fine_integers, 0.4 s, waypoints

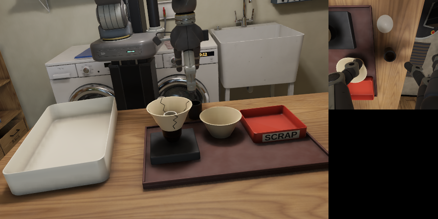R 427 362 146, 1 0 -100, -99 -16 -1, 107, tips 0 -65 177, 30 118 162, 0 65 179, -30 120 161. Camera 1251 458 440, -88 -21 -42, -17 98 -11
42727,36177,14576,-23824,20335,-51,10730,0,-6533,17652,3035,11793,16233,0,6527,17893,-3034,12044,16087

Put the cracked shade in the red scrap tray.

53108,34178,20121,-23654,20606,-30,13427,0,-8078,17557,3034,12429,15743,0,7662,17851,-3034,12444,15687
